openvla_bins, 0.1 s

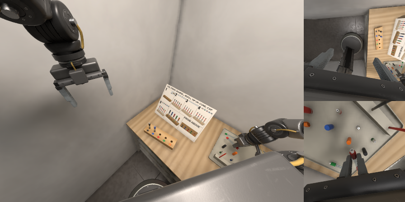R 567 301 679, -1 62 78, -99 7 -7, 15. L -208 -14 359, 4 75 67, 88 -34 33, 110. Base. Camera 792, 0 -69 -72

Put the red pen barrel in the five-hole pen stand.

115 124 126 119 141 143 20 128 128 128 128 128 128 255 128 128 128
